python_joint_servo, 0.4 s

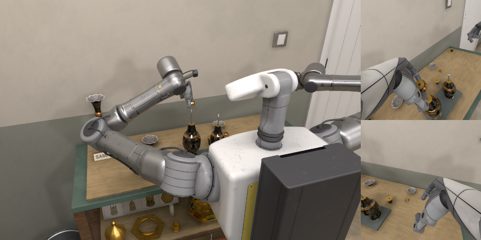R joints 68 108 -62 135 94 -37 61, 531 -324 1036, 1 50 -87, 100 0 1, 25, tips 15 22 122, 17 80 124, 7 47 80, -11 43 71. L joints 71 50 -31 133 77 -93 74, 532 61 1093, -10 -28 -96, -94 35 0, 19, tips 16 -25 122, 18 -73 124, 7 -48 69, -11 -45 62. Torso joints 605. Base. Camera -466 381 1593, 85 -23 -48, -27 -96 -3
right.servo_j([1.187, 1.891, -1.075, 2.357, 1.642, -0.643, 1.071])
right.gripper.move(0.025)
right.move_thumb(0.015, 0.022, 0.122)
right.move_index(0.017, 0.080, 0.124)
right.move_middle(0.007, 0.047, 0.080)
right.move_ring(-0.011, 0.043, 0.071)
left.servo_j([1.231, 0.880, -0.538, 2.318, 1.342, -1.627, 1.299])
left.gripper.move(0.019)
left.move_thumb(0.016, -0.025, 0.122)
left.move_index(0.018, -0.073, 0.124)
left.move_middle(0.007, -0.048, 0.069)
left.move_ring(-0.011, -0.045, 0.062)
torso.move(0.605)
base.move(0.000, 0.000, 0.000)

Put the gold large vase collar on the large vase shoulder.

right.servo_j([1.186, 1.892, -1.075, 2.358, 1.641, -0.641, 1.072])
right.move_middle(0.007, 0.047, 0.079)
left.servo_j([1.218, 0.875, -0.547, 2.333, 1.323, -1.628, 1.308])
left.gripper.move(0.004)
left.move_thumb(0.015, -0.029, 0.122)
left.move_index(0.018, -0.069, 0.122)
left.move_middle(0.007, -0.048, 0.070)
